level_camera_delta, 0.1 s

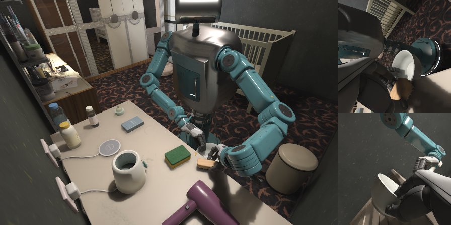R 142 645 547, 35 82 -45, 41 -56 -72, 0, tips 15 39 124, 20 52 125, 3 53 125. L 149 570 404, -41 91 10, -24 0 -97, 28, tips 15 -24 124, 20 -67 125, 4 -68 125. Camera 1417, -2 61 79, 100 3 0

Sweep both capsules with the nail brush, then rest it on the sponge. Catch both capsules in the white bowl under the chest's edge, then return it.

R500499500500500500500t501526488i500481491m502491495 L502500517500513500485t502472491i500518494m500509497
